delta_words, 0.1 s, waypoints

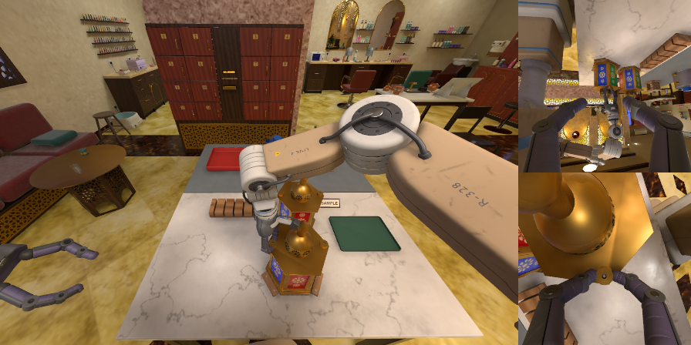R 44 508 281, 16 99 -4, -42 3 -91, 17, tips 0 -17 145, 0 16 145. L -364 382 149, 79 57 21, -26 0 97, 49, tips 0 33 146, 0 -32 147. Base. Camera 701, 0 63 78, 100 0 0

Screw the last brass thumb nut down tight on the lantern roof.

R right 1 up 1 near 1 tipaway 5 cw 35 tipleft 4 close 15t500524488i500467482 L right 1 tipaway 0 open 1t500500500i500499500 B500500501
